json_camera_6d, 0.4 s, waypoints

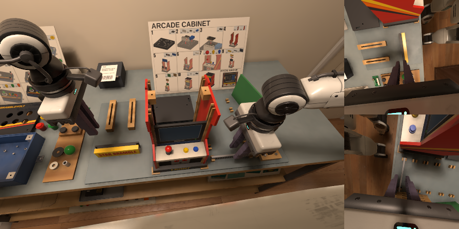R 207 116 500, 0 59 81, -11 -80 59, 26. L -232 41 456, 1 59 81, 10 80 -59, 12. Base. Head -8 54. Camera 546, 0 -59 -81
{"right": {"position": [0.207, 0.116, 0.500], "rotation": [-0.994, 0.089, -0.067, -0.111, -0.801, 0.588], "gripper": 0.026}, "left": {"position": [-0.232, 0.041, 0.456], "rotation": [0.995, -0.087, 0.057, 0.104, 0.803, -0.587], "gripper": 0.012}, "base": [0.000, 0.000, 0.000], "head": [-0.139, 0.942]}

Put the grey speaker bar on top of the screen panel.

{"right": {"position": [0.209, 0.143, 0.540], "rotation": [-0.994, 0.088, -0.066, -0.110, -0.803, 0.585], "gripper": 0.026}, "left": {"position": [-0.233, 0.041, 0.456], "rotation": [0.995, -0.087, 0.057, 0.104, 0.803, -0.587], "gripper": 0.012}, "base": [0.000, 0.000, 0.000], "head": [-0.140, 0.942]}
